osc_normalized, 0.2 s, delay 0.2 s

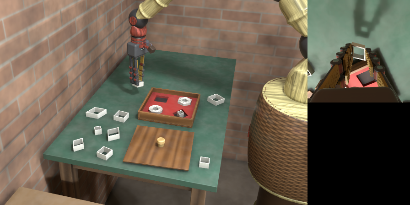R 730 -140 889, 1 0 -100, -32 -95 0, 29. Base. Camera 154 1202 1601, 30 -81 -50, -93 -36 2

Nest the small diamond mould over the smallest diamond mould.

[-0.152, 0.068, 0.000, 0.005, -0.003, 0.242, 0.67, 0.000, 0.000, 0.000]
